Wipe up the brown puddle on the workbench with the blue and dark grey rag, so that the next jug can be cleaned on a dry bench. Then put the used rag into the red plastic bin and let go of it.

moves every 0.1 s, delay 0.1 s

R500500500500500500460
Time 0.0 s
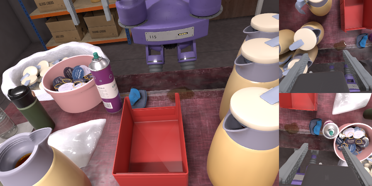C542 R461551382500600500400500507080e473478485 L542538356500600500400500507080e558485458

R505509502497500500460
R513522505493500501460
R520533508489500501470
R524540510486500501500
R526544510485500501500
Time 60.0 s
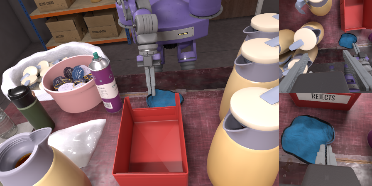C542 R492627385496586450400500507002e483492453 L542538356500600500400500507080e558485458

R499500490
R498500486
R498500483
R498500483
R498500484
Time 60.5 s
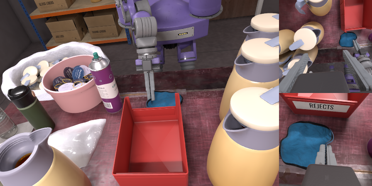C542 R491627377496587450400500507002e482493451 L542538356500600500400500507080e558485458

R498500487
R499500491
R500500497
R500500503
R500500509
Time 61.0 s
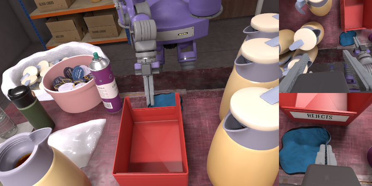C542 R491627374496587450400500507002e482494450 L542538356500600500400500507080e558485458

R501500514
R501500519
R501500521
R501500520
R501500518
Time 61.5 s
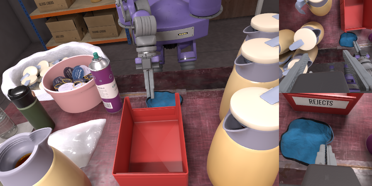C542 R491627383496586450400500507002e482492453 L542538356500600500400500507080e558485458

R500500514
R500500510
R500500505
hold
hold
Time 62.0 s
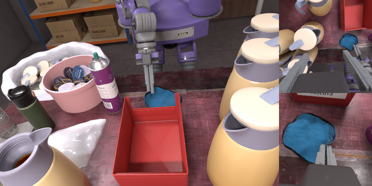C542 R491627388496586450400500507002e483491454 L542538356500600500400500507080e558485458

R500500502501500500500
R500500503502500500500
R500500500502500500500
R500501497502500500500
R500501493502500500500
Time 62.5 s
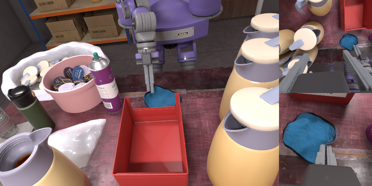C542 R491627388496588453400500507002e482491454 L542538356500600500400500507080e558485458

R499500490502500500500
R499500490502500499500
R499500490
R499500492501500500500
R499500496
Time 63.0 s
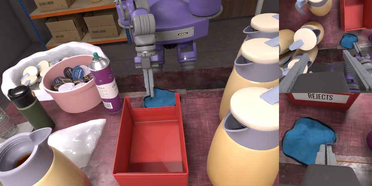C542 R491627383497590456400500507002e481491454 L542538356500600500400500507080e558485458

R499500502
R499500507
R500500512501500500500
R501500516
R501500519
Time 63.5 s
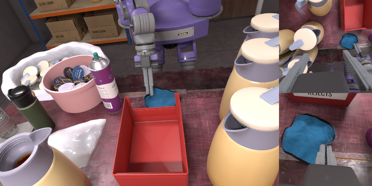C542 R491627388497590456400500507002e481490455 L542538356500600500400500507080e558485458

R501500520
R501500518501500500500
R501500515
R500501510501500500500
hold
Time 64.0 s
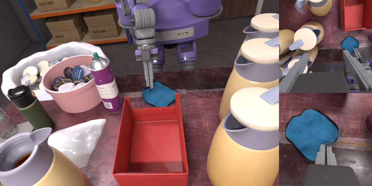C542 R491627396497590457400500507002e482489457 L542538356500600500400500507080e558485458

R499500497501500500500
R498500491
R497500485
R496500481
R495500479
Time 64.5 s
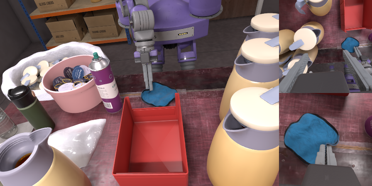C542 R490627391497591458400500507002e481490456 L542538356500600500400500507080e558485458

R495500479
R496500483
R496500487
R496500493
R497500499
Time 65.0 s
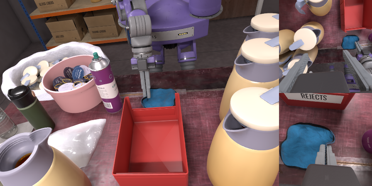C542 R487628382497591458400500507002e480491454 L542538356500600500400500507080e558485458

R498500505
R498500511
R498500516
R498500519
R499500519
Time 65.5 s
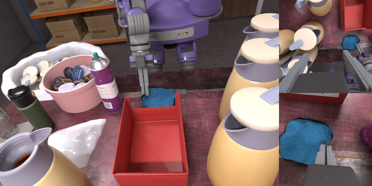C542 R486628389497591458400500507002e480490455 L542538356500600500400500507080e558485458

R499500518
R498500514
R497500510
R497500503
R497500497
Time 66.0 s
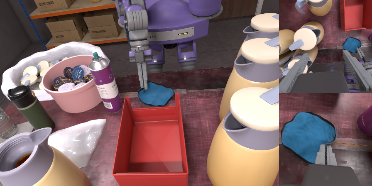C542 R485627395497591458400500507002e479489457 L542538356500600500400500507080e558485458

R497500491
R496500486
R496500482
R496500480
R496500480
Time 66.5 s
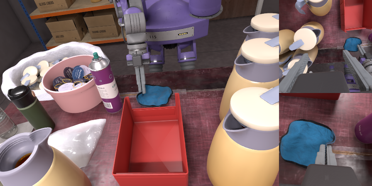C542 R483627387497591458400500507002e478490455 L542538356500600500400500507080e558485458

R496500483
R496500488
R496500492
R498500496
hold
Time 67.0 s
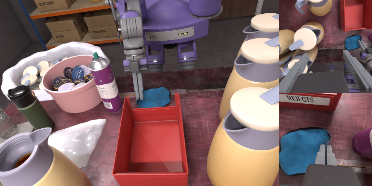C542 R481627381497591458400500507002e477491453 L542538356500600500400500507080e558485458

hold
R509490500
R519480501
R526473501499500500500
R530469501498500499500
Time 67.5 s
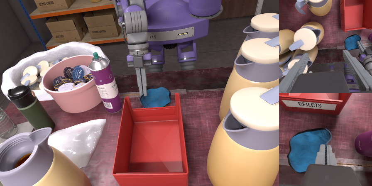C542 R488620382497591458400500507002e479486461 L542538356500600500400500507080e558485458

R531467501498500499500
R532468502498499500500
R536473505497499500500
R541479508497500500500
R544486512498500500500
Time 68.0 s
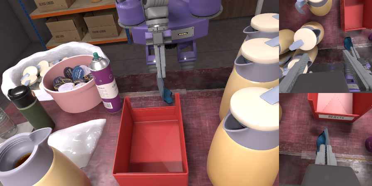C542 R508604384497589454400500507002e480480476 L542538356500600500400500507080e558485458

R545492516498500500500
R545495517498500499500
R543495516498500499500
R537496513
R529497510499499500500
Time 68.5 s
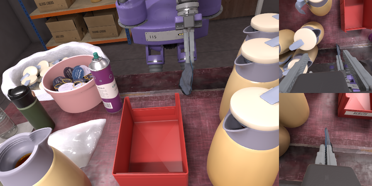C542 R531600393497587451400500507002e484480477 L542538356500600500400500507080e558485458

R516498506
hold
hold
hold
hold
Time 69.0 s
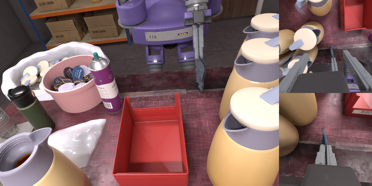C542 R535600394497587450400500506002e485480477 L542538356500600500400500507080e558485458

hold
R500500500
hold
hold
hold
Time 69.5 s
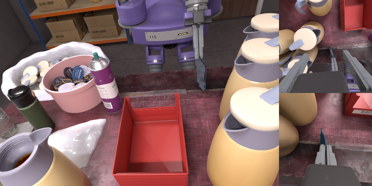C542 R535600394497587450400500506002e485480477 L542538356500600500400500507080e558485458

hold
hold
hold
hold
hold
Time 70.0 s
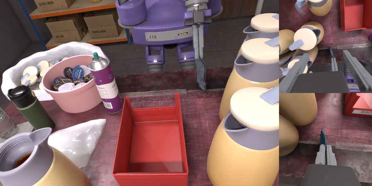C542 R535600394497587450400500506002e485480477 L542538356500600500400500507080e558485458

hold
R498501500
R488506500501501500500
R477512500502501500500
R471516500502500500500
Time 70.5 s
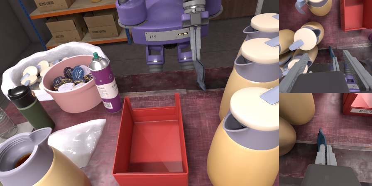C542 R530603394497587452400500507002e485481476 L542538356500600500400500507080e558485458

R469518501502500500500
R470520502503501500500
R472521502
R476523502502500500500
R479525502503500500500
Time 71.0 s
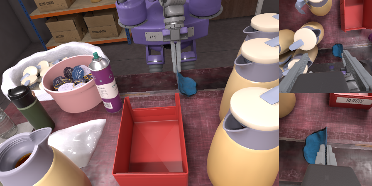C542 R514614395497589455400501507002e485483470 L542538356500600500400500507080e558485458

R482527502
R484526502502500501500
R485521502
R487516501501500500500
R492509500
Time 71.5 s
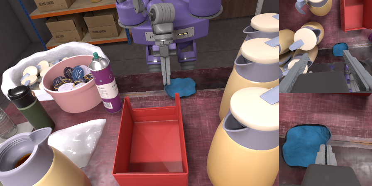C542 R506627396497590457400500507002e488490458 L542538356500600500400500507080e558485458

R497503500
R498500504
R499499508
R499499511
R499500512
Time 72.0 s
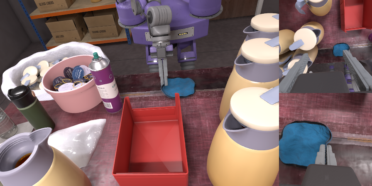C542 R504627399497590457400500507002e488490458 L542538356500600500400500507080e558485458

R499500509
R499500503
R499500497
R498500493
R497500489
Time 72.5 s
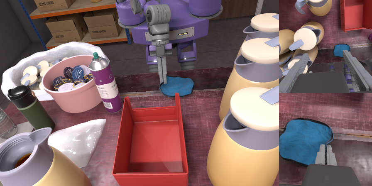C542 R504627399497591458400500507002e487489458 L542538356500600500400500507080e558485458

R497500486
R498500486
R498500486
R497500488
R497500491
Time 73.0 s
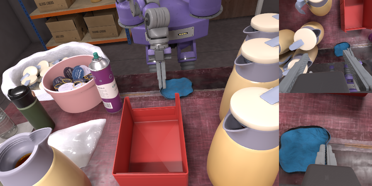C542 R502627392497591458400500507002e486490456 L542538356500600500400500507080e558485458

hold
R499500500
R499500505
R499500509
R499500512
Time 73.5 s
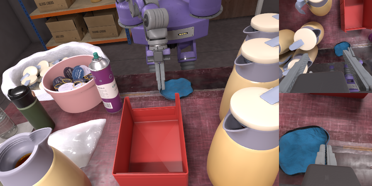C542 R501627393497590457400500507002e486490456 L542538356500600500400500507080e558485458

R500500514
R500500515
R499500514
R499500511
R499500507
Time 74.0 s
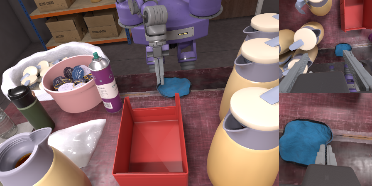C542 R501627400497590457400500507002e487489458 L542538356500600500400500507080e558485458

R498500502
R498500498
R498500494
R498500490
R498500487
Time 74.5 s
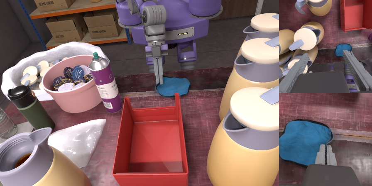C542 R500627399497591458400500507002e486489458 L542538356500600500400500507080e558485458

R497500485
R497500486
R497500488
R498500491
R499500494
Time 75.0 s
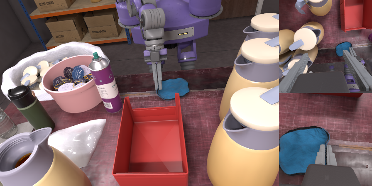C542 R499627392497591458400500507002e485490456 L542538356500600500400500507080e558485458

R499500497
hold
hold
R509489499499500500500
R520477496
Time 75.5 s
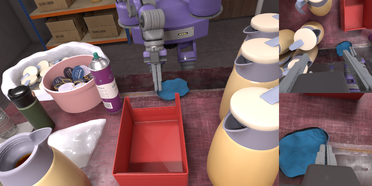C542 R500625390497590457400500507002e485489458 L542538356500600500400500507080e558485458

R527468495498500500500
R529463494497500500500
R525460490496500500500
R517459486496499500500
R498461479496499500500
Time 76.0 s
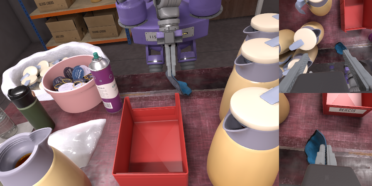C542 R513603385497588453400500507002e481481475 L542538356500600500400500507080e558485458

R479465473495499500500
R470469468495498500500
R469472464495499500500
R474478458496499500500
R480485453496499501500
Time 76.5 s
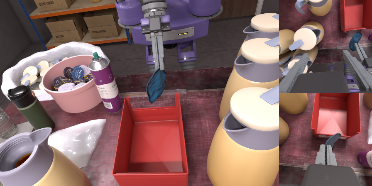C542 R500588367498585447400501505002e477479480 L542537357500600500400500507080e558485458

R487492449
R491496447498500500500
R493500447498500500500
R494504449498500500500
R495514456
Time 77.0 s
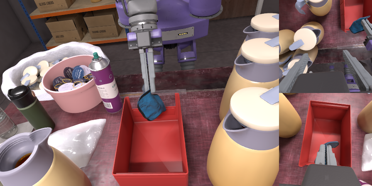C542 R494587338498583444400500504002e479486462 L542538356500600500400500507080e558485458

R496525466499500500500
R497533480
R499537492499500500500
R500538499
R500537500
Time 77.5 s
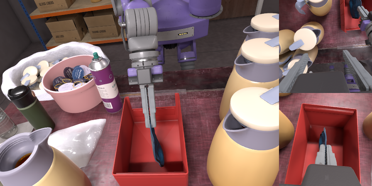C542 R493605328498582442400500504002e481497446 L542538356500600500400500507080e558485458

R501531500
R501524501
R500513501
hold
hold
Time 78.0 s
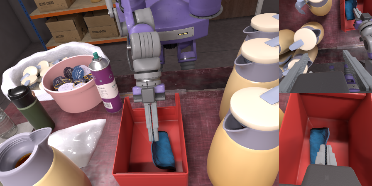C542 R493615328498582442400500504002e482502441 L542538356500600500400500507080e558485458

hold
hold
hold
hold
R500500500500500500540
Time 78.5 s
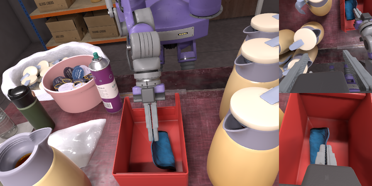C542 R493615328498582443400500504002e482502441 L542538356500600500400500507080e558485458

R500500500500500500540
R500500500500500500540
R500500500500500500540
R500500500500500500527
hold
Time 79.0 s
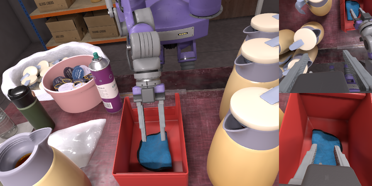C542 R493615328498582443400500504050e482502441 L542538356500600500400500507080e558485458

hold
hold
hold
hold
R500497501
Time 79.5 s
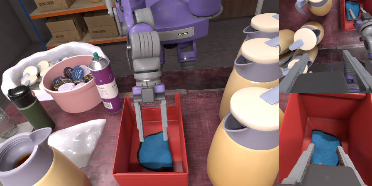C542 R493615328498582443400500504052e482502441 L542538356500600500400500507080e558485458

R500486504
R501473509
R501465515
R501461520
R501462526
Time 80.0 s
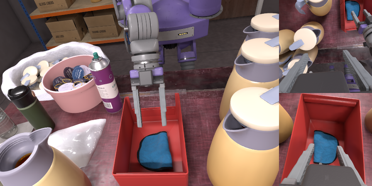C542 R493600335498582443400500504052e480492452 L542538356500600500400500507080e558485458

R501465531
R502470534
R502475534501500501500
R501481530
R501487524500500500500
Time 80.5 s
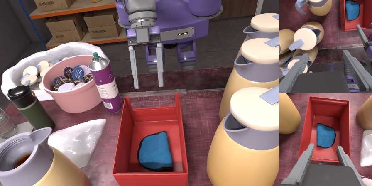C542 R494585352497582443400499504052e477481473 L542537356500600500400500507080e558485458

R500493513
R500498503
hold
hold
hold
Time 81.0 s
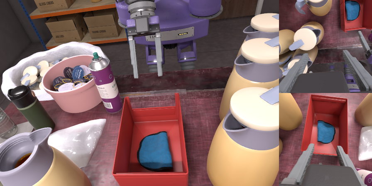C542 R494583356497582443400500504052e477480477 L542538356500600500400500507080e558485458

hold
hold
hold
hold
hold
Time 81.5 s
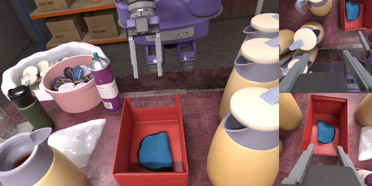C542 R494583356497582443400500504052e477480477 L542538356500600500400500507080e558485458

hold
hold
hold
hold
hold
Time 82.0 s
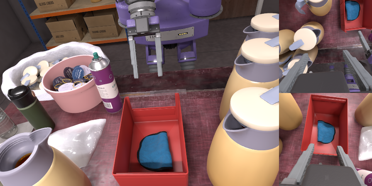C542 R494583356497582443400500504052e477480477 L542538356500600500400500507080e558485458

hold
hold
hold
hold
hold
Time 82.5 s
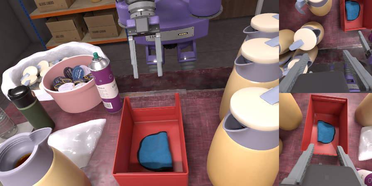C542 R494583356497582443400500504052e477480477 L542538356500600500400500507080e558485458

done
